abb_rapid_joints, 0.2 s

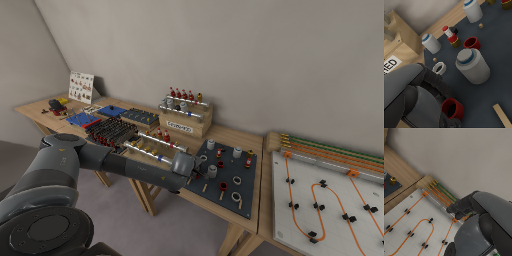R joints 75 138 -42 134 121 -68 27, 401 -365 403, -1 0 -100, 100 0 -1, 96, tips 17 -13 122, 29 106 123, 6 107 125, -18 107 121. L joints 50 73 -81 131 22 -65 91, 498 161 20, 0 1 -100, -100 -3 0, 28, tips 17 -24 123, 26 -70 125, 6 -68 125, -13 -40 64. Torso joints 667. Base. Head 22 36. Camera 131 33 578, 75 30 -58, 37 -93 0
T_ROB_R: MoveAbsJ [74.6,138.3,-42.3,133.8,121.1,-68.1,26.8], vmax, fine, tool0;
T_ROB_R: g_MoveTo 96.0;
T_ROB_R: Set_thumb [16.9,-12.7,121.9];
T_ROB_R: Set_index [29.1,106.0,123.5];
T_ROB_R: Set_middle [5.6,107.0,124.6];
T_ROB_R: Set_ring [-18.0,106.8,121.1];
T_ROB_L: MoveAbsJ [50.3,73.0,-81.5,131.1,22.2,-65.2,91.2], vmax, fine, tool0;
T_ROB_L: g_MoveTo 28.2;
T_ROB_L: Set_thumb [16.7,-24.5,123.5];
T_ROB_L: Set_index [25.6,-70.1,124.8];
T_ROB_L: Set_middle [5.6,-68.2,124.7];
T_ROB_L: Set_ring [-13.2,-40.3,63.9];
Set_torso [666.5];
Set_base [0.0,0.0,0.0];
Set_head [22.0,35.6];

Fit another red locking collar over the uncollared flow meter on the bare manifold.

T_ROB_L: MoveAbsJ [51.2,74.6,-80.3,132.6,24.5,-65.6,90.3], vmax, fine, tool0;
T_ROB_L: g_MoveTo 12.6;
T_ROB_L: Set_thumb [17.7,-33.4,121.5];
T_ROB_L: Set_index [25.6,-65.2,123.8];
T_ROB_L: Set_middle [5.6,-63.5,122.7];
T_ROB_L: Set_ring [-13.2,-40.4,61.5];
